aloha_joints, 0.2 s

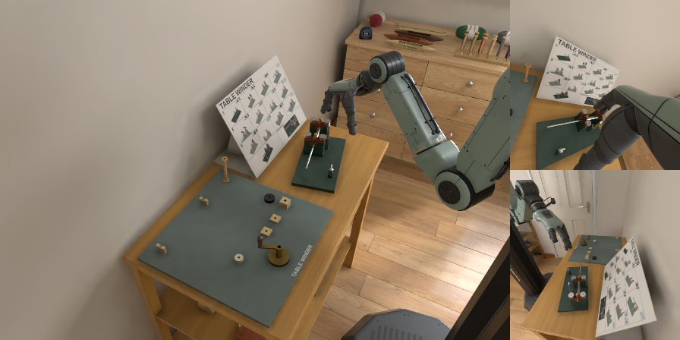R joints 41 1 124 -1 -87 1, 451 -299 265, 3 -2 -100, 74 -67 3, 114, tips 19 -13 147, 30 120 151, 8 120 150, -14 48 79. Torso joints 835. Base. Camera 332 761 976, 26 -70 -66, -94 -34 -2
[0.715, 0.017, 2.172, -0.013, -1.510, 0.018, 0.99, 0.019, -0.013, 0.147, 0.030, 0.120, 0.151, 0.008, 0.120, 0.150, -0.014, 0.048, 0.079, 0.835, 0.000, 0.000, 0.000]

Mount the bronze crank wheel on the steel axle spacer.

[0.714, 0.018, 2.172, -0.014, -1.511, 0.018, 1.00, 0.019, -0.013, 0.147, 0.030, 0.125, 0.149, 0.008, 0.125, 0.150, -0.014, 0.048, 0.079, 0.835, 0.000, 0.000, 0.000]
